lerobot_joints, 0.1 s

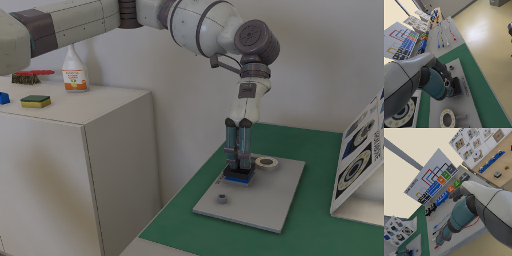R joints 82 29 -16 121 70 -86 94, 700 -41 282, -9 93 -36, 93 -5 -36, 119, tips 21 -14 152, 30 130 154, 6 130 155. L joints 95 109 -70 104 132 -62 -71, 479 635 64, 1 1 -100, -57 82 1, 14, tips 23 -40 153, 34 -75 155, 7 -74 154. Torso joints 291. Camera 942 123 406, -72 59 -37, 64 76 -4
{"right_j1.pos": 81.7, "right_j2.pos": 29.3, "right_j3.pos": -15.5, "right_j4.pos": 120.8, "right_j5.pos": 69.7, "right_j6.pos": -86.2, "right_j7.pos": 93.8, "right_grip.pos": 100, "right_thumb_x.pos": 21.3, "right_thumb_y.pos": -13.6, "right_thumb_z.pos": 151.9, "right_index_x.pos": 30.0, "right_index_y.pos": 129.6, "right_index_z.pos": 153.6, "right_middle_x.pos": 5.7, "right_middle_y.pos": 130.2, "right_middle_z.pos": 154.5, "left_j1.pos": 94.8, "left_j2.pos": 108.9, "left_j3.pos": -69.8, "left_j4.pos": 104.3, "left_j5.pos": 131.9, "left_j6.pos": -61.8, "left_j7.pos": -71.1, "left_grip.pos": 12, "left_thumb_x.pos": 23.0, "left_thumb_y.pos": -39.5, "left_thumb_z.pos": 153.2, "left_index_x.pos": 34.2, "left_index_y.pos": -74.5, "left_index_z.pos": 154.7, "left_middle_x.pos": 7.4, "left_middle_y.pos": -73.9, "left_middle_z.pos": 153.6, "t1.pos": 290.6}

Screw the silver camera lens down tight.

{"right_j1.pos": 81.7, "right_j2.pos": 29.3, "right_j3.pos": -15.4, "right_j4.pos": 120.9, "right_j5.pos": 69.8, "right_j6.pos": -86.2, "right_j7.pos": 93.9, "right_grip.pos": 100, "right_thumb_x.pos": 21.2, "right_thumb_y.pos": -13.5, "right_thumb_z.pos": 151.9, "right_index_x.pos": 30.0, "right_index_y.pos": 129.5, "right_index_z.pos": 153.6, "right_middle_x.pos": 5.7, "right_middle_y.pos": 130.2, "right_middle_z.pos": 154.5, "left_j1.pos": 95.4, "left_j2.pos": 100.9, "left_j3.pos": -66.6, "left_j4.pos": 96.9, "left_j5.pos": 131.7, "left_j6.pos": -83.3, "left_j7.pos": -92.7, "left_grip.pos": 0, "left_thumb_x.pos": 21.9, "left_thumb_y.pos": -50.4, "left_thumb_z.pos": 150.4, "left_index_x.pos": 32.5, "left_index_y.pos": -67.2, "left_index_z.pos": 152.5, "left_middle_x.pos": 8.3, "left_middle_y.pos": -71.2, "left_middle_z.pos": 152.3, "t1.pos": 290.5}
